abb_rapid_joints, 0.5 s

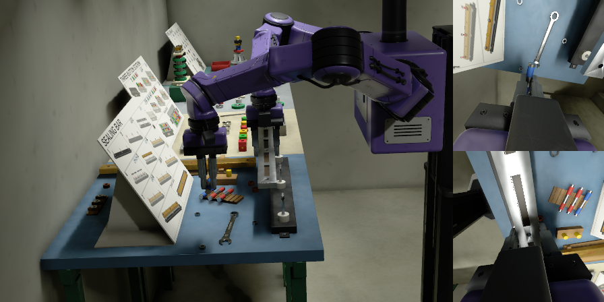R joints 108 20 76 111 -49 -92 24, 383 9 127, 0 0 -100, 100 2 0, 44. L joints 134 48 39 101 -40 -85 -28, 510 280 146, 0 0 -100, -100 -2 0, 11. Torso joints 708. Base. Camera 346 1603 655, 9 -95 -31, -100 -7 -6
T_ROB_R: MoveAbsJ [107.6,20.0,76.4,111.2,-49.2,-92.4,24.3], vmax, fine, tool0;
T_ROB_R: g_MoveTo 43.7;
T_ROB_L: MoveAbsJ [134.0,47.7,38.9,101.5,-39.9,-84.5,-27.8], vmax, fine, tool0;
T_ROB_L: g_MoveTo 11.1;
Set_torso [707.8];
Set_base [0.0,0.0,0.0];

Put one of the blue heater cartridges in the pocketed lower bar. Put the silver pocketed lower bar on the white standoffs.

T_ROB_R: MoveAbsJ [107.1,20.2,75.6,117.8,-53.1,-89.7,29.7], vmax, fine, tool0;
T_ROB_R: g_MoveTo 37.7;
T_ROB_L: MoveAbsJ [134.0,47.7,38.9,101.6,-40.0,-84.4,-27.8], vmax, fine, tool0;
T_ROB_L: g_MoveTo 8.8;
Set_torso [708.8];
